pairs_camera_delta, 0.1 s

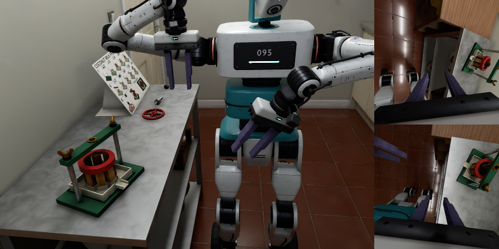R -21 -127 975, 7 89 46, -98 -2 18, 44. L 167 75 888, -45 69 57, -89 -29 -34, 53. Base. Camera 641, -7 -88 -46

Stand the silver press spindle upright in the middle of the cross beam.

R: position x=+0 y=+1 z=-2 rotation rx=+0.2 ry=+0.0 rz=+0.0 | L: position x=+0 y=+2 z=-1 rotation rx=+0.2 ry=+0.0 rz=+0.0 | base forward=-3 left=+0 turn_left=-0.1
